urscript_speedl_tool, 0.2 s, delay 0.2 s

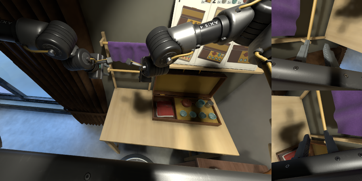R 28 374 421, -19 73 65, 7 -65 75, 36. L -161 372 439, 22 75 62, -7 65 -76, 36. Base. Head 5 52. Camera 758, 0 78 62, 100 0 0

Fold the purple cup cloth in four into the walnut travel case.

speedl(in_tool([0.001, 0.134, -0.032, -0.27, -0.05, -0.08]), a=5) # right
rq_move(172) # right
speedl(in_tool([0.005, -0.131, -0.029, 0.28, -0.04, 0.04]), a=5) # left
rq_move(173) # left
set_base([0.000, 0.000, 0.00])
set_head([0.00, 0.00])
